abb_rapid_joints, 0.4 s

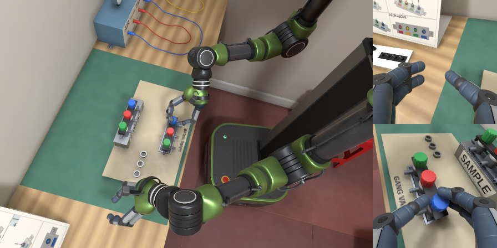R joints -23 -1 98 47 -84 28, 489 89 58, 54 57 -62, 83 -48 28, 18, tips 0 -16 143, 12 12 143, -12 26 148. L joints 28 8 101 44 -82 52, 632 406 139, 72 25 -64, 14 -97 -21, 30, tips 0 24 146, 12 -23 146, -12 -23 147. Torso joints 666. Camera 519 484 880, -8 -42 -90, -99 -6 11
T_ROB_R: MoveAbsJ [-23.2,-0.9,98.2,47.2,-84.5,28.5], vmax, fine, tool0;
T_ROB_R: g_MoveTo 17.9;
T_ROB_R: Set_thumb [0.0,-16.1,143.2];
T_ROB_R: Set_index [11.5,11.6,142.8];
T_ROB_R: Set_middle [-11.5,26.4,147.5];
T_ROB_L: MoveAbsJ [27.6,8.2,101.1,43.7,-81.6,52.0], vmax, fine, tool0;
T_ROB_L: g_MoveTo 29.6;
T_ROB_L: Set_thumb [0.0,23.9,145.6];
T_ROB_L: Set_index [11.5,-22.8,146.2];
T_ROB_L: Set_middle [-11.5,-22.8,146.7];
Set_torso [665.5];

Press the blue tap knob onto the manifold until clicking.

T_ROB_R: MoveAbsJ [-23.2,-0.9,99.3,47.2,-85.2,29.4], vmax, fine, tool0;
T_ROB_R: g_MoveTo 20.7;
T_ROB_R: Set_thumb [0.0,-16.6,143.1];
T_ROB_R: Set_index [11.5,14.6,143.8];
T_ROB_R: Set_middle [-11.5,25.7,147.5];
T_ROB_L: g_MoveTo 29.4;
T_ROB_L: Set_thumb [0.0,23.9,145.1];
T_ROB_L: Set_index [11.5,-22.3,146.3];
T_ROB_L: Set_middle [-11.5,-23.4,146.7];
